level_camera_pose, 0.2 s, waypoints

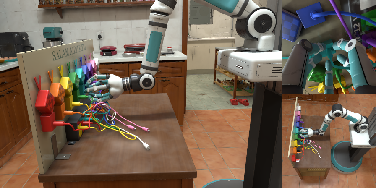R -231 246 910, -99 14 0, 4 31 -95, 35, tips 0 -24 146, 26 -9 147, 17 22 147, -14 20 147, -23 -8 147. Base. Camera 1184, -1 28 96, 100 4 0
R442561477401514500504531405035t500500500i500500500m500500500r500500500l500500500 B500500500

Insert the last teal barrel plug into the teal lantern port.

R443561477401514500504531405035i499500500m498500500
